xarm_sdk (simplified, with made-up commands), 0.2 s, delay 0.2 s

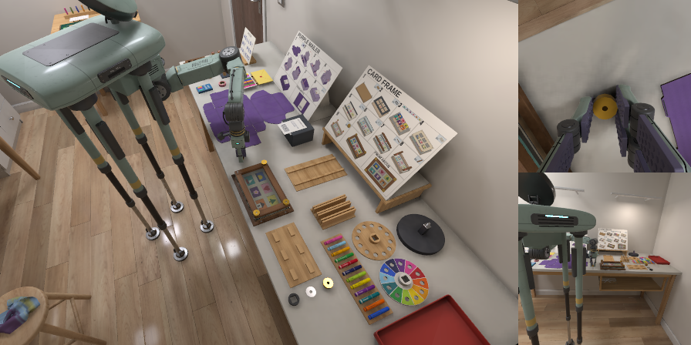R 210 -472 21, 0 0 -100, 82 57 0, 23. Base. Camera -413 -1039 920, 51 38 -77, 56 -83 -4
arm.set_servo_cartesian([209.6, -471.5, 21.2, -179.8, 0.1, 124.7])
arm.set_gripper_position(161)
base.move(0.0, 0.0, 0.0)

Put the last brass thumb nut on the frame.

arm.set_servo_cartesian([203.5, -475.6, 40.4, -179.8, 0.1, 130.1])
arm.set_gripper_position(117)
